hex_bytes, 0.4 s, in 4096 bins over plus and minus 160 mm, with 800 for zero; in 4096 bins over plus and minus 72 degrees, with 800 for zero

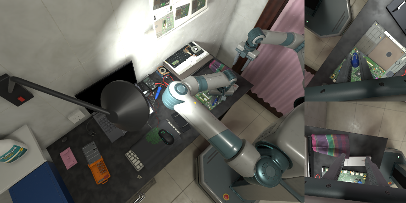R 545 984 786, 0 100 0, 64 0 -77, 60. L 346 1016 528, 0 100 0, -100 0 7, 19. Base. Camera 1131, -5 88 47, 100 5 0

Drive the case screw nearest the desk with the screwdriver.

80080080080080080087C7FA7EA7FD803809292FFF800800800
